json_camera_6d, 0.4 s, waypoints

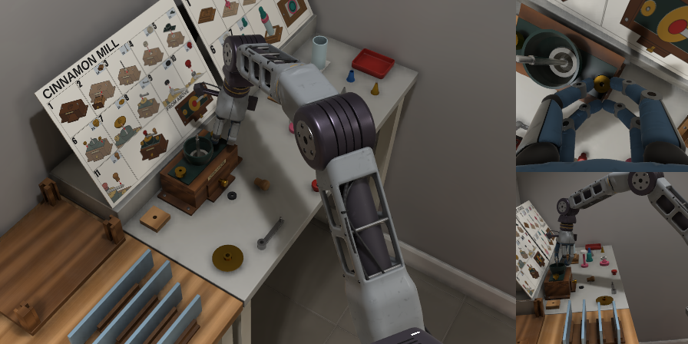R -81 -87 1539, -22 63 74, 10 -74 66, 19, tips 18 -17 147, 18 18 146, -18 7 143, -18 -7 143. Camera 1194, 1 -66 -75
{"arm": {"position": [-0.081, -0.087, 1.539], "rotation": [-0.972, -0.214, -0.099, 0.097, -0.744, 0.661], "gripper": 0.019, "thumb": [0.018, -0.017, 0.147], "index": [0.018, 0.018, 0.146], "middle": [-0.018, 0.007, 0.143], "ring": [-0.018, -0.007, 0.143]}}

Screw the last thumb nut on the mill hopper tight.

{"arm": {"position": [-0.081, -0.090, 1.541], "rotation": [-0.973, -0.081, -0.216, -0.085, -0.746, 0.660], "gripper": 0.006, "thumb": [0.018, -0.016, 0.147], "index": [0.018, 0.016, 0.146], "middle": [-0.018, 0.009, 0.144], "ring": [-0.018, -0.008, 0.143]}}
